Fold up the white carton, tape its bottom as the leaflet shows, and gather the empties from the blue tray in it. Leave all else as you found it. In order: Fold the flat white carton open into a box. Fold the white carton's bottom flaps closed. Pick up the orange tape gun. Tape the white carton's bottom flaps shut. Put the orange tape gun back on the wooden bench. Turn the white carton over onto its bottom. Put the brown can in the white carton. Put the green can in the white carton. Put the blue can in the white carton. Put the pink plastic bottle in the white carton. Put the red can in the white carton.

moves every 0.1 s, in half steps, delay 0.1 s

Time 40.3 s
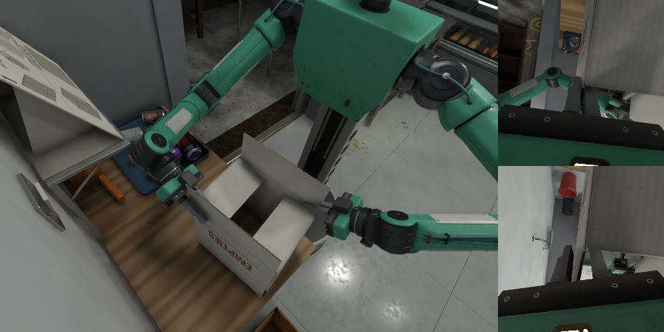C553 R487651321568548444549527583023e472652438 L552652337432547556436500423003e682615310

R511502523512508491500
R518508537518512485528
R516508538521512485500
R516508538521512485527
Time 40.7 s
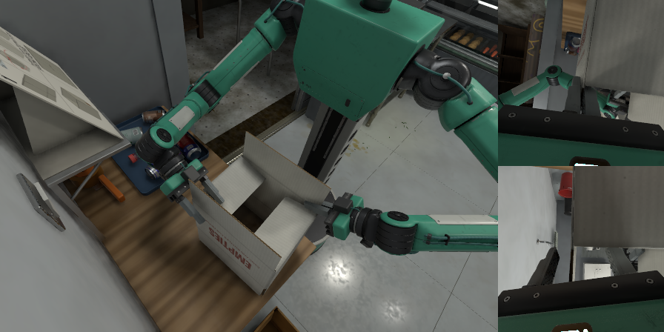C553 R489651326568547443557515581070e472654442 L552652337433547558435500424003e681615310

R516504538518512485500
R510496530503508495513
R503484514476502513500
R501476505458500526505
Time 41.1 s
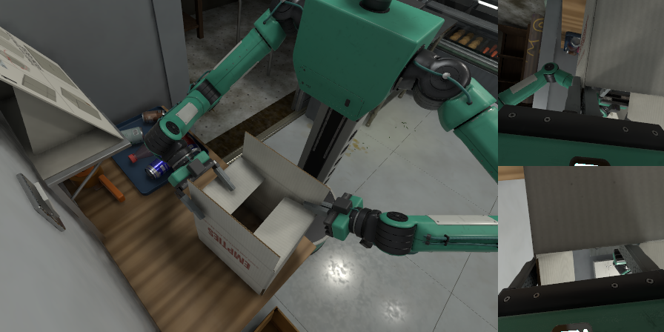C553 R492650332566545440563512577105e473659450 L552652337433547557435500424003e681616310

R500474507453498530500
R504476509456498529500
R508476514456498529500
R511480516460498527485
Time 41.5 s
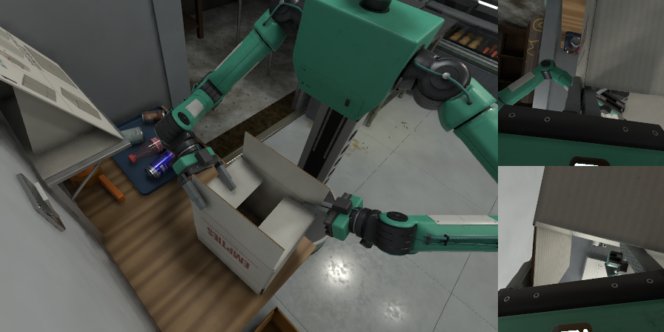C553 R493646333558538428557544569110e474662455 L552652337433547557435500424003e681616310

R512490519469498521500
R514500520480498514478
R513508517 L497502498
R512512515497500501490
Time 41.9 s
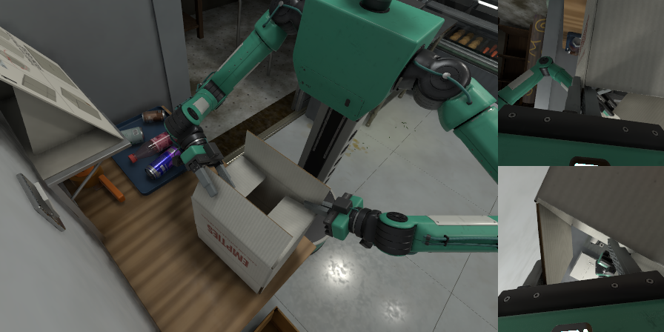C553 R495644336555532423549562561076e477667461 L552652337434547559434500425003e681616309

R512514515504500498490
R511516513507500497490 L498502496500492500523
R511520513510500495490 L496502495
R507518511508500495490
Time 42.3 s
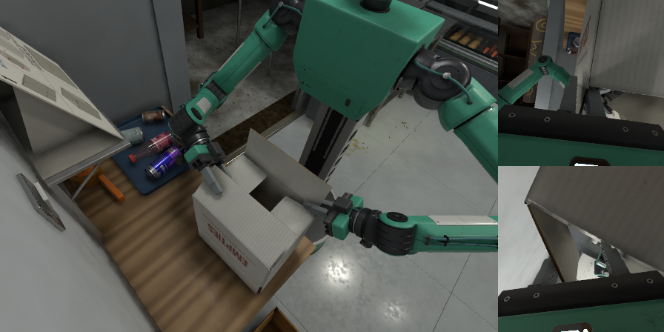C553 R496646338554532422552561561057e478668464 L553652338434547559434501425022e681616309

hold
R509516505505496499492 L487482490496492500524
L480448487494492499500
L465416484491492499526e481476481
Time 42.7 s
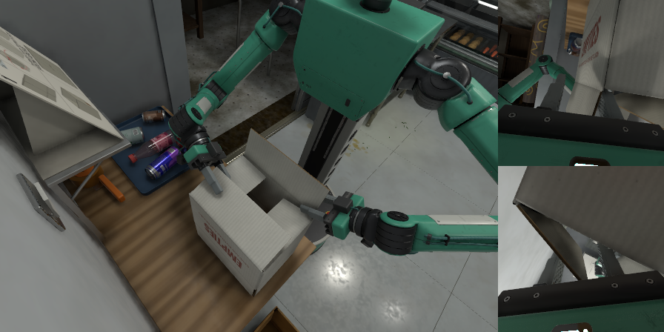C553 R496646338554532422553559561048e478668465 L552651337436548559433503426047e680616309

L460400485490490501500
L447402491490488508516
L445434509
L439456512500494504509
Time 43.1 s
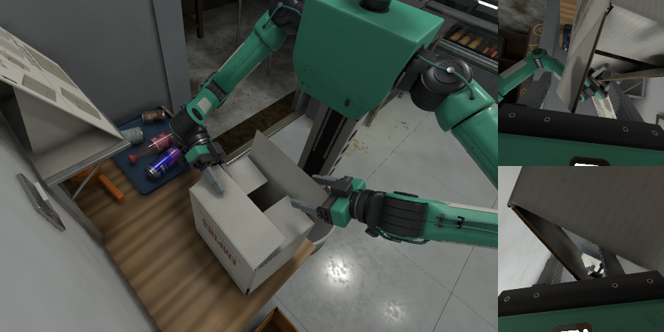C553 R497647339555532423552559562049e478669465 L544633335436554555435501424084e673612304

L438474502
L446492485499498502507
L457510471
L466524463e466510494
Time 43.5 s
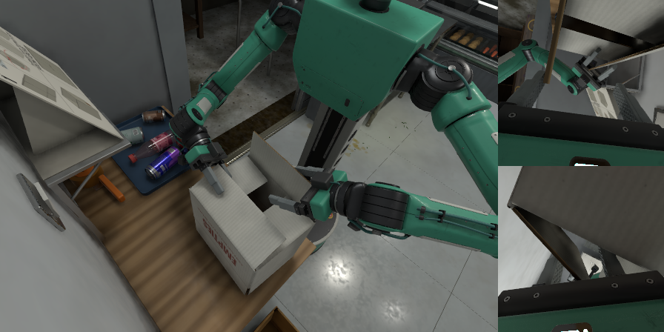C553 R497647339555532423552558562049e478669465 L530629333435553554436500423101e658615300

L473536464500500500500e472514497
L477544472500500500491
L483552478
R499498506 L491544485
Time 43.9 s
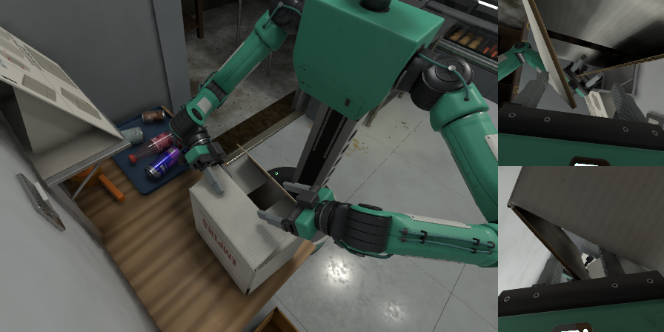C553 R497647339555532423552559562049e478668465 L526636328435552555436501423092e654618299

R490480513 L496526495
R471474529
R445482548 L501506503496498500500
R428490559 L501516503496498500495
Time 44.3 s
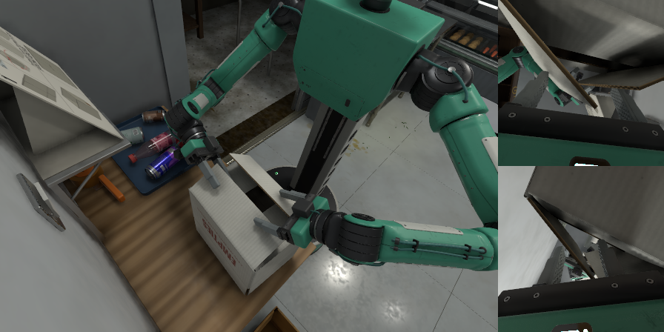C553 R491643344556533424552558563049e475666469 L524640326434552555436501423092e653620300

R425494562 L501534503
R422516555505508510503 L501548503498500499497
R414554548510524530500 L502550501
R406576543513536541504 L503540499500500500500
